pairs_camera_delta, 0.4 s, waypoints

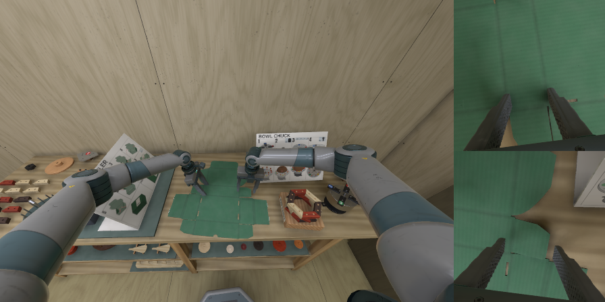R 108 216 846, -6 74 67, 100 10 -2, 80. L -127 217 876, 34 72 61, -8 67 -74, 60. Base. Camera 772, 0 -74 -67

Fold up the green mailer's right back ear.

R: position x=+0 y=+23 z=+20 rotation rx=+0.5 ry=+0.3 rz=-0.4 | L: position x=+0 y=+14 z=+12 rotation rx=+0.3 ry=-0.1 rz=+0.0 | base forward=+0 left=+0 turn_left=+0.0
